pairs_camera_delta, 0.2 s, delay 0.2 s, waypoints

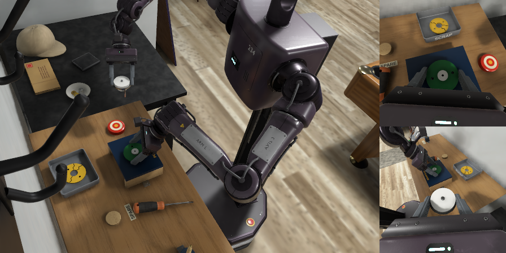R -249 -163 1234, 2 100 0, -99 2 -16, 60. L -195 87 1176, -66 55 51, -16 -77 62, 77. Base. Camera 1047, 12 -64 -76

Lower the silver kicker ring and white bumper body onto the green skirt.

R: position x=+0 y=+0 z=+0 rotation rx=-0.1 ry=-0.2 rz=+0.2 grip=-10 | L: position x=+0 y=+0 z=+0 rotation rx=+0.1 ry=-0.2 rz=-0.9 grip=+21 | base forward=+0 left=+0 turn_left=+0.0
